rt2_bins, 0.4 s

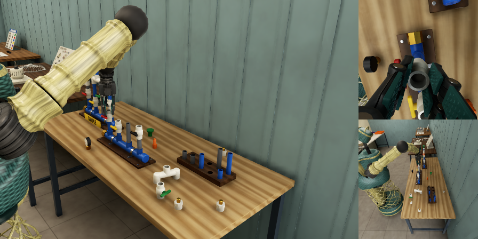R 696 112 180, 1 1 -100, 81 -59 0, 25. Base. Camera -257 -1084 720, 74 57 -36, 62 -78 3

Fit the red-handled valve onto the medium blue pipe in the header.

0 128 128 128 128 128 128 120 128 128 128
